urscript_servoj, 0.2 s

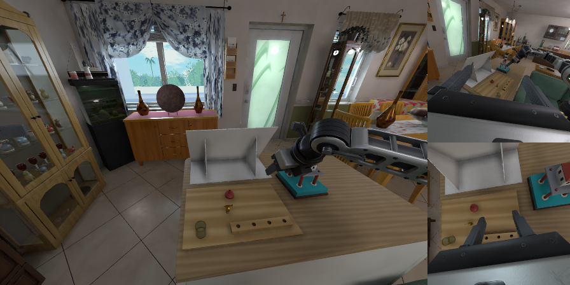R joints 83 75 -77 124 -113 74 50, 466 -298 200, 56 1 -83, 2 -100 0, 58. L joints 26 38 32 121 -66 88 -22, 362 253 399, 41 -91 -7, -91 -40 -5, 110. Torso joints 471. Base. Camera 130 -17 495, 88 -16 -45, -18 -98 0
servoj([1.4564, 1.3009, -1.3398, 2.1608, -1.9735, 1.2906, 0.8765]) # right
rq_move(121) # right
servoj([0.4604, 0.6673, 0.5661, 2.1101, -1.1436, 1.5368, -0.3926]) # left
rq_move(0) # left
set_torso([0.471])
set_base([0.000, 0.000, 0.0000])

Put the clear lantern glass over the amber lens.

servoj([1.4176, 1.2453, -1.3805, 2.2355, -2.0313, 1.2255, 0.8894]) # right
servoj([0.4641, 0.6697, 0.5644, 2.1089, -1.1430, 1.5358, -0.3901]) # left
set_torso([0.470])
set_base([0.000, 0.000, -0.0001])
